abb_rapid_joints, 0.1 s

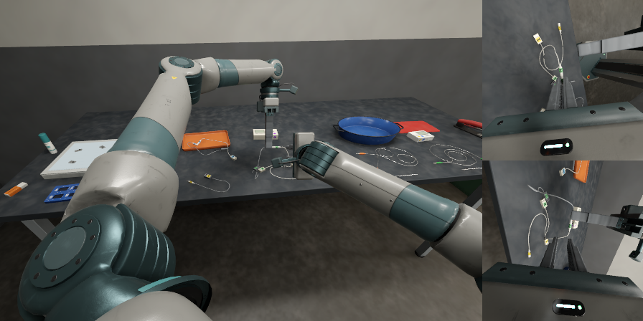R joints 80 -13 -88 82 -147 54 -31, 625 400 972, 54 65 -53, 34 41 85, 25. L joints 107 54 -117 62 125 -97 144, 613 492 964, -27 -32 -91, -60 -68 41, 5. Torso joints 651. Camera 113 69 1390, 52 60 -61, 76 -65 0
T_ROB_R: MoveAbsJ [80.4,-13.3,-87.7,81.6,-146.9,54.3,-31.3], vmax, fine, tool0;
T_ROB_R: g_MoveTo 24.5;
T_ROB_L: MoveAbsJ [107.2,53.8,-117.2,61.8,125.0,-97.4,143.5], vmax, fine, tool0;
T_ROB_L: g_MoveTo 5.1;
Set_torso [651.2];

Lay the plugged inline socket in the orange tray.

T_ROB_R: MoveAbsJ [80.5,-13.2,-87.7,81.8,-146.8,54.5,-31.2], vmax, fine, tool0;
T_ROB_L: MoveAbsJ [108.2,58.4,-117.5,59.2,117.7,-94.7,128.2], vmax, fine, tool0;
T_ROB_L: g_MoveTo 0.0;
